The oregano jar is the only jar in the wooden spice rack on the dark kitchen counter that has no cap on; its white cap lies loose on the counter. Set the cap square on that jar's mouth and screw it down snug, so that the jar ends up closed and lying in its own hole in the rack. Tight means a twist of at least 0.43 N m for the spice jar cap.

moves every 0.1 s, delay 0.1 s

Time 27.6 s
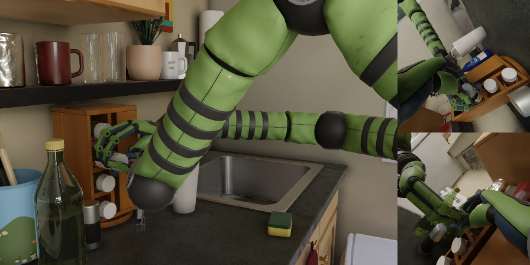C510 R449553457437567462454427449037t513522648i525571644m505577645e588538491 L454549449426499567433494426035t515481647i524431644m505433644e528476350

hold
hold
hold
hold
hold
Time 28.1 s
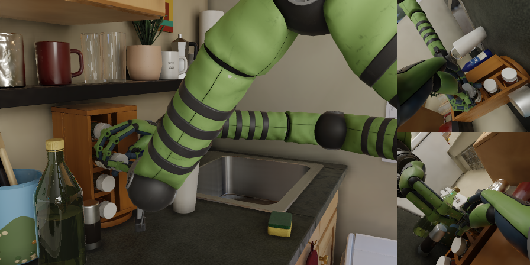C510 R449553457437567462454427449037t513522648i525571644m505577645e588538491 L454549449426499567433494426035t515481647i524431644m505433644e528476350

hold
hold
hold
hold
hold
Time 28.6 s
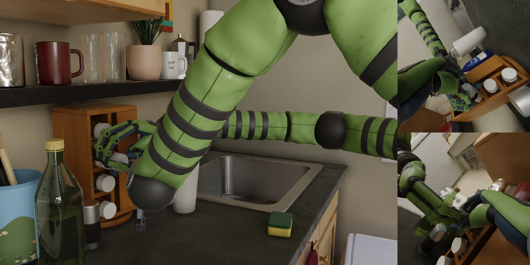C510 R449553457437567462454427449037t513522648i525571644m505577645e588538491 L454549449426499567433494426035t515481647i524431644m505433644e528476350

hold
hold
hold
hold
Rt503532497i496475492m500482495
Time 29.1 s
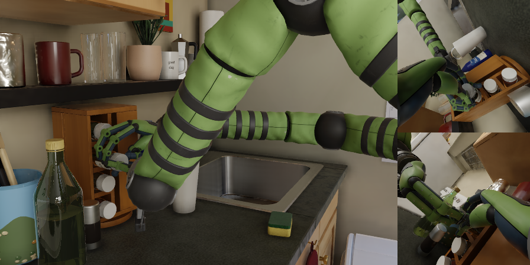C510 R449553457437567462454427449037t513522648i525571644m505577645e588538491 L454549449426499567433494426035t515481647i524431644m505433644e528476350

Rt502513500i497486496m500489497 Lt498466497i496525491m501512495
Rt502490499i498501499m501498499
Rt502481496i499507499m501502499
Rt501482496i499509499
Rt500486497i500508500m500503500 Lt504469499i497524492m500512495
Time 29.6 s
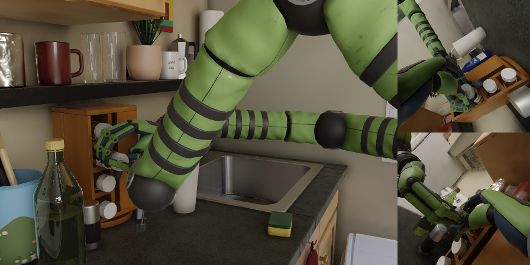C510 R449553457437568462453428449056t515507646i523577643m506578644e588538491 L454549449426499567433493426035t508481646i523432644m507431644e528476350

Rt500495499i500502500m500501500 Lt507474500i498520494m500512496
Rt500499500 Lt508475500i498519494
R504496500t500496499i500504500m500505500 Lt508474500
R509489503t500496499
R517480507
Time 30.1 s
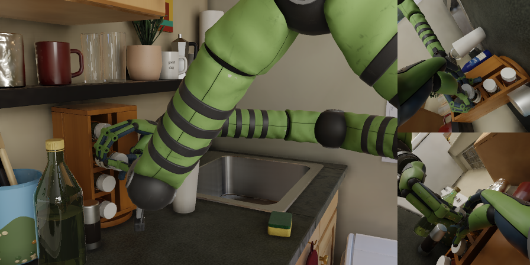C510 R450551458437568462453428448068t515499645i523583643m506583644e589537491 L454549449426499567433493426036t513482646i524431644m507432644e528476350

R526470510
R535462511 L500499501
R541459511 L497498504500501499500
R544459509 L492498509499501498500t505473500i497520494m499511496
R543463506 L483498516
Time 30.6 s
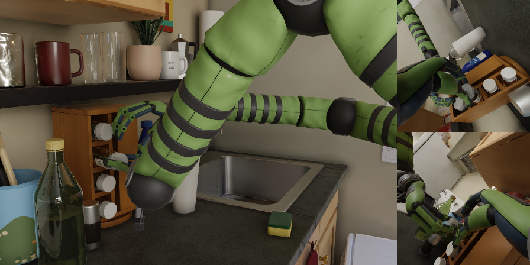C510 R462539462437568462453428449069t515499645i523584643m506584644e601528500 L453549451426500567433493426036t513482646i524431644m507432644e528477350

R540468504 L478499520499501498500
R535473502 L476499522t505468499i497524492m500512496
R528479500 L479499520t504466498m500512495
R521485499 L484499515
R514491499 L490499510t503467498i497521492
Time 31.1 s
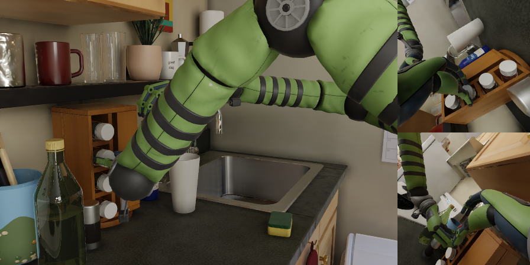C510 R475529463437568462453428449069t515499645i523584643m506584644e614520505 L445549458426502568433494426034t516482647i524433644m506433644e525483355

R508494499 Lt503468499i497520493m500510496
hold
Lt503469499
hold
hold
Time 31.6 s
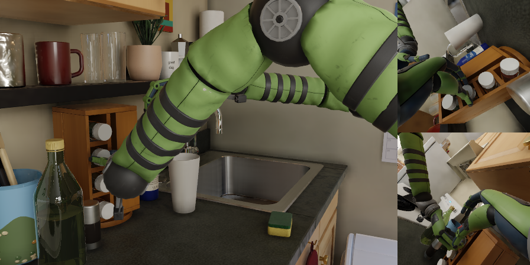C510 R477528463437568462453428449069t515499645i523584643m506584644e615519505 L443549460426502567433494426034t515482647i524433644m506433644e524484356

hold
R501499499 L502499500
R501498499
R501498498
hold
hold
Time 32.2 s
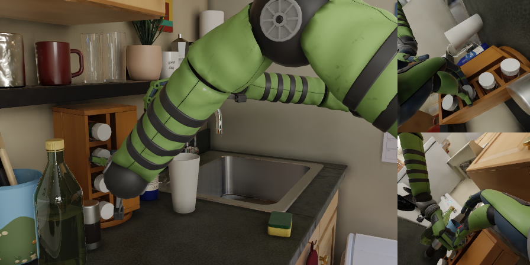C510 R477527463437568462453428449069t515499645i523584643m506584644e615519505 L443549460426502567433494426034t515482647i524433644m506433644e524484356

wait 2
Lt502483501i498511497m500506498
Lt500498500i500501500m500501500
Lt500501500i500499500m500499500
Lt500501500i500498500m500498500
Lt500501500i500498499m500498499
Lt500502500i500498500m500497500
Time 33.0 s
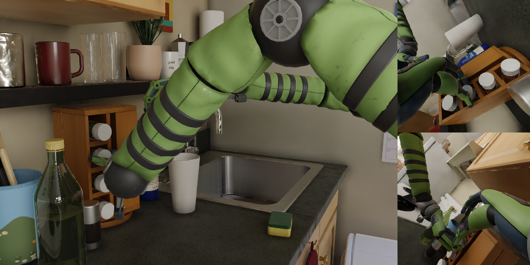C510 R477527463437568462453428449069t515499645i523584643m506584644e615519505 L444549460427502568432494427039t515485647i524431645m506431644e524484356

Lt500507500i500495500m500494500
R501499499 Lt500508499i499496500m500496500
Lt500505499
hold
L503499497t500504500i500495500m500495500
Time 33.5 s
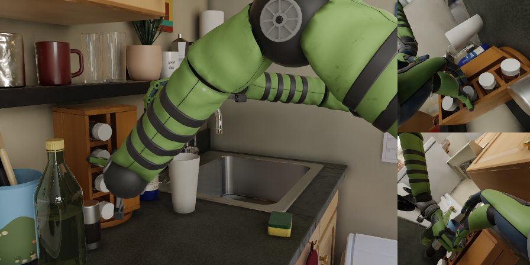C510 R477527463437568462453428449069t515499645i523584643m506584644e615519505 L444549460427502568432494427051t515493646i523426644m506426644e524484356

L507498494
L514497487m500496500
L525495478
L533492470
L539489465
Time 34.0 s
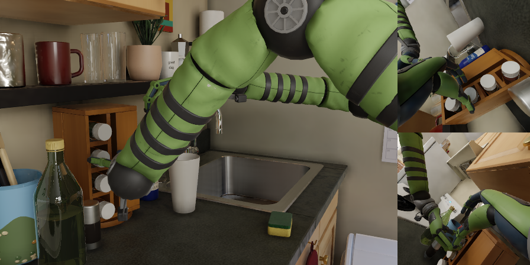C510 R477528463437568462453428449069t515499645i523584643m506584644e615519505 L448549456427502568432494427060t515496646i523422644m506421644e527479352

L538486465
L535483468
L530483473
L522486480
L515490487
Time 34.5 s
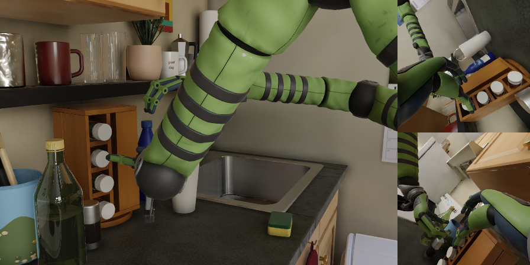C510 R477527463437568462453428449069t515499645i523584643m506584644e615519505 L461543444427502568432494427060t515496646i523422644m506421644e533468342

hold
L504497496
hold
hold
hold
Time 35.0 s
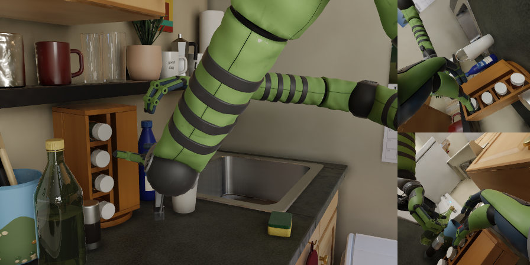C510 R477528463437568462453428449069t515499645i523584643m506584644e615519505 L464542441427502568432494427060t515496646i523422644m506421644e534466340

hold
hold
hold
hold
hold
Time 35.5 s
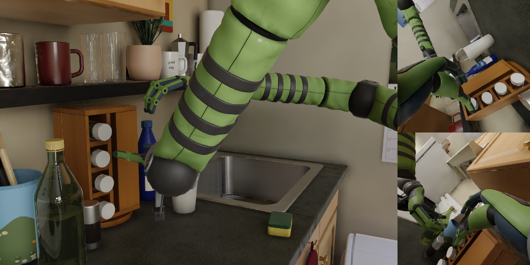C510 R477527463437568462453428449069t515499645i523584643m506584644e615519505 L464542441427502568432494427060t515496646i523422644m506421644e534466340

hold
hold
hold
hold
hold
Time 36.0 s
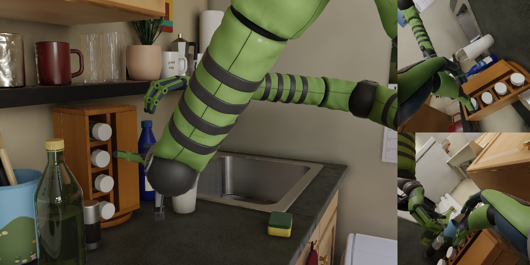C510 R477527463437568462453428449069t515499645i523584643m506584644e615519505 L464542441427502568432494427060t515496646i523422644m506421644e534466340

done
